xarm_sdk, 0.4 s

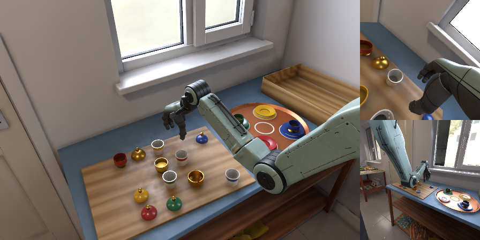R 709 90 855, 0 0 -100, 100 5 0, 69, tips 20 12 149, 31 100 150, 8 100 150, -13 48 80. Base. Camera -27 502 1543, 69 -41 -60, -54 -84 -4
arm.set_servo_cartesian([709.2, 89.6, 854.5, -179.7, 0.2, 92.7])
arm.set_gripper_position(511)
arm.move_thumb(19.6, 11.7, 148.9)
arm.move_index(30.8, 100.3, 149.6)
arm.move_middle(8.2, 99.9, 150.1)
arm.move_ring(-13.4, 48.2, 79.7)
base.move(0.0, 0.0, 0.0)

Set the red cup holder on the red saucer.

arm.set_servo_cartesian([722.0, 188.2, 855.5, -180.0, -0.2, 100.0])
arm.set_gripper_position(515)
arm.move_thumb(20.0, 11.9, 148.9)
arm.move_index(30.8, 100.4, 149.6)
arm.move_middle(8.2, 100.1, 150.1)
arm.move_ring(-13.4, 48.2, 79.8)
